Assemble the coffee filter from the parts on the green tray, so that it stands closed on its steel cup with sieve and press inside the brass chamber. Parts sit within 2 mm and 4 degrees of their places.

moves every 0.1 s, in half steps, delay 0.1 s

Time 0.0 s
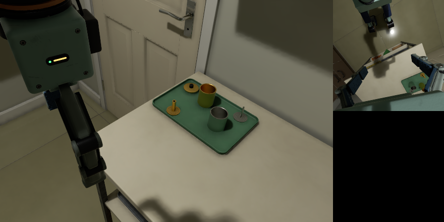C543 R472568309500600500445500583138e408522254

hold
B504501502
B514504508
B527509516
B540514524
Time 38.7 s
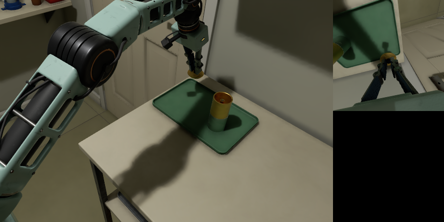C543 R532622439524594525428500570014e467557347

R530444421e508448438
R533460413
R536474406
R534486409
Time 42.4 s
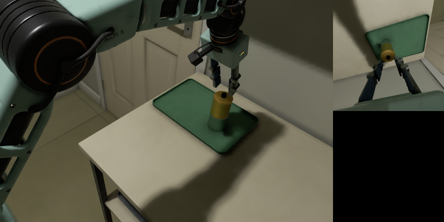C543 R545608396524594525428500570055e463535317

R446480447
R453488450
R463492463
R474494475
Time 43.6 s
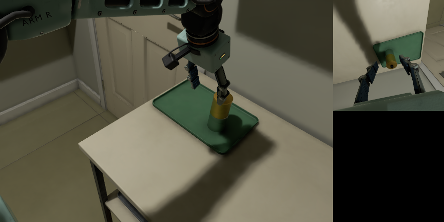C543 R532603383524594525428500570075e450527307

hold
hold
hold
hold
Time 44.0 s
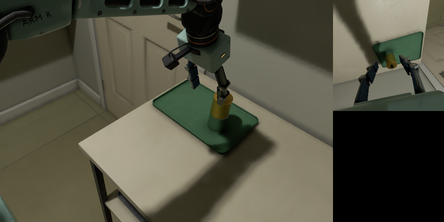C543 R532603383524594525428500570075e450527307

done
